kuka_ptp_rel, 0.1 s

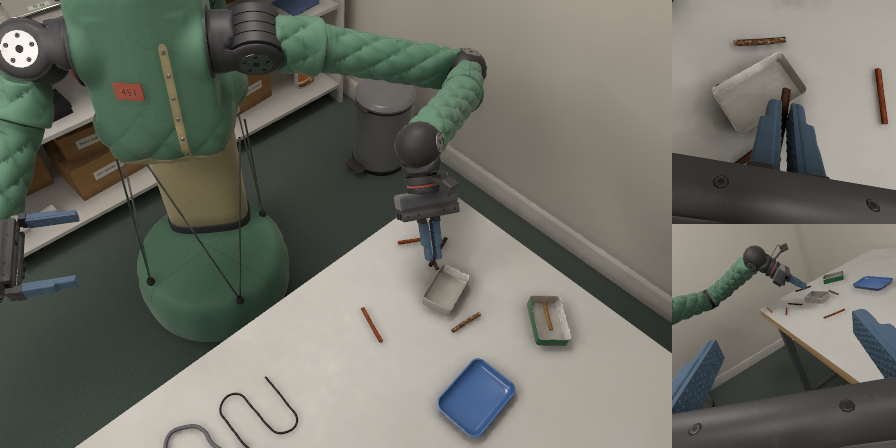R joints 41 21 -14 117 -71 76 -24, 655 -51 260, -14 99 -7, 99 13 -10, 110. L joints -22 72 34 132 -122 75 39, 608 557 89, 66 8 -74, 12 -99 0, 7. Torso joints 510. Camera 1217 294 949, -63 8 -77, 12 99 0

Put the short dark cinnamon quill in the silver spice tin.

L: PTP_REL {A1 -0.15, A2 -0.49, A3 0.80, A4 -1.38, A5 3.46, A6 -1.27, A7 -5.93}
L: GRIP(7.0)
